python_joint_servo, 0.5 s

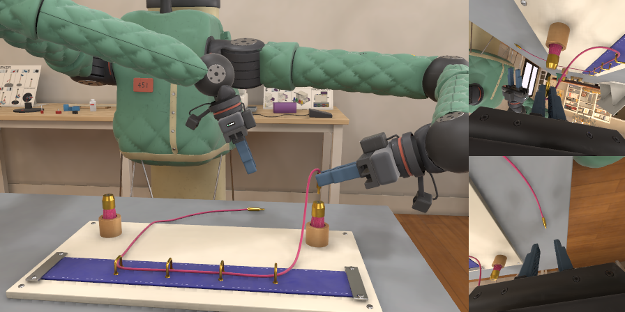R joints 107 1 -105 115 -86 49 14, 461 320 105, -6 37 -93, -99 -16 0, 28. L joints 73 79 -81 97 154 -86 84, 637 474 134, -26 -89 -37, 96 -28 -1, 7. Torso joints 488. Camera 1350 447 334, -96 -17 -23, -18 98 0
right.servo_j([1.863, 0.022, -1.826, 2.008, -1.508, 0.855, 0.245])
right.gripper.move(0.028)
left.servo_j([1.273, 1.387, -1.407, 1.693, 2.688, -1.506, 1.466])
left.gripper.move(0.007)
torso.move(0.488)

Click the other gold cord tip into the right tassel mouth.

right.servo_j([1.826, 0.003, -1.881, 1.998, -1.574, 0.812, 0.269])
left.servo_j([1.257, 1.385, -1.414, 1.689, 2.681, -1.496, 1.439])
left.gripper.move(0.000)
